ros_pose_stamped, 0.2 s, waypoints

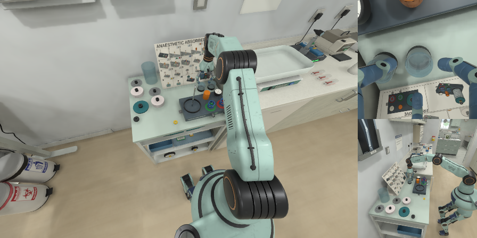R 617 -213 98, -2 1 -100, 75 66 -1, 67, tips 0 -42 146, 36 21 147, -36 21 146. Base. Head -20 59. Camera 39 187 681, 49 -18 -86, -34 -94 0
pose: {position: {x: 0.6166, y: -0.2134, z: 0.0985}, orientation: {x: -0.411, y: -0.911, z: 0.000, w: 0.010}}
gripper: {position: 0.0674}
thumb: {thumb_x: 0.0000, thumb_y: -0.0418, thumb_z: 0.1465}
index: {index_x: 0.0358, index_y: 0.0210, index_z: 0.1465}
middle: {middle_x: -0.0362, middle_y: 0.0209, middle_z: 0.1465}
base: {forward: 0.0000, left: 0.0000, turn_left: 0.000}
head: {pan: -0.352, tilt: 1.027}

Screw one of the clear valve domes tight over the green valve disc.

pose: {position: {x: 0.6234, y: -0.2127, z: 0.0875}, orientation: {x: -0.394, y: -0.919, z: 0.001, w: 0.005}}
gripper: {position: 0.0680}
thumb: {thumb_x: 0.0000, thumb_y: -0.0420, thumb_z: 0.1465}
index: {index_x: 0.0366, index_y: 0.0212, index_z: 0.1464}
middle: {middle_x: -0.0360, middle_y: 0.0205, middle_z: 0.1465}
